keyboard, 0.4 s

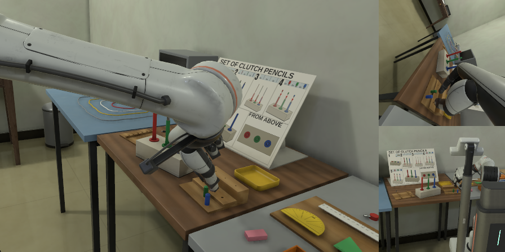R 59 317 597, 42 86 29, -44 -8 89, 5, tips 21 47 176, 22 86 178, 9 62 105, -14 57 94, -31 55 84. Camera 388, 2 32 95, 100 -6 0

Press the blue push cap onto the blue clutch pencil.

> d1 f10 x1
